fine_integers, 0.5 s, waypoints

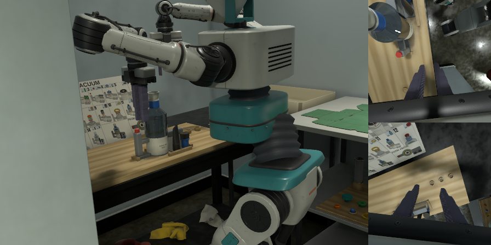R 505 -155 290, 0 0 -100, -67 -74 0, 52. L 327 210 198, 0 0 -100, -98 21 0, 22. Base. Camera -576 1148 512, 59 -76 -25, -80 -60 -6
50478,-15470,29017,-29315,11235,4,5234,32654,20968,19775,19756,-24395,34,2234,0,0,0

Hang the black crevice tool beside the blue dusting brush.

done
